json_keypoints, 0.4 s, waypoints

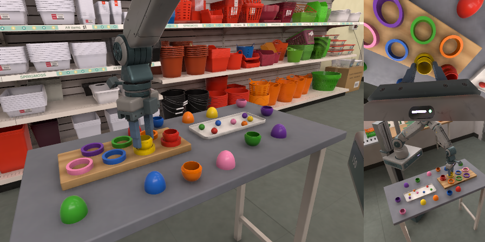R 633 9 55, -1 0 -100, 0 -100 0, 43. Base. Camera 291 424 304, 44 -82 -36, -89 -46 -4
{"arm": {"points": [633.6, 9.3, 175.3, 632.6, 40.8, 55.2, 632.6, -22.6, 55.3]}, "base": [0.0, 0.0, 0.000]}

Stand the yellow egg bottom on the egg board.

{"arm": {"points": [633.7, 9.3, 172.0, 633.0, 39.9, 52.0, 632.9, -21.5, 52.0]}}
